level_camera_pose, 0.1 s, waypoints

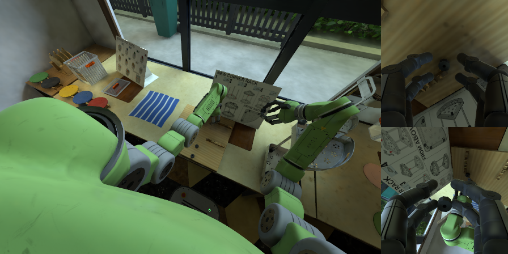R 382 505 401, -30 76 58, -51 39 -77, 19, tips 19 -17 147, 18 17 147, -18 18 146, -18 -18 147. L 144 721 511, 0 100 0, -37 0 93, 35, tips 18 26 146, 18 -26 146, -18 -26 146, -18 26 146. Base. Camera 790, 0 85 53, 100 0 0
R595626350470576558449539423019t500500500i500500500m500500500r500500500 L536680378500600500463500593035t500500500i500500500m500500500r500500500 B500500500

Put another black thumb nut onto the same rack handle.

Rm500494499r500508498 L536685378500600500463500593035r500499500 B500501500
